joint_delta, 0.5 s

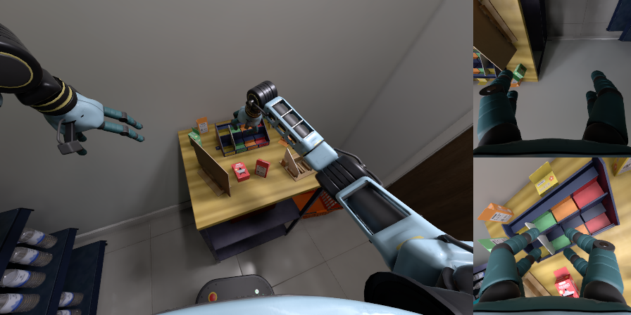R joints 58 13 -43 70 -144 81 -37, 668 -92 128, 46 16 -87, -25 -92 -30, 36, tips 19 -26 131, 19 26 131, -19 26 131, -19 -26 131. L joints 82 65 -55 120 83 -105 -28, 461 271 292, 34 3 -94, -20 98 -4, 112, tips 19 66 131, 19 -66 131, -19 -66 131, -19 66 131. Torso joints 729. Base. Camera 131 -7 575, 64 -7 -77, -10 -99 0

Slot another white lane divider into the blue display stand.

R409577624642496578834499t500500500i500500500m500499500r500500500 L500500500500499500500500i500500500m500500500
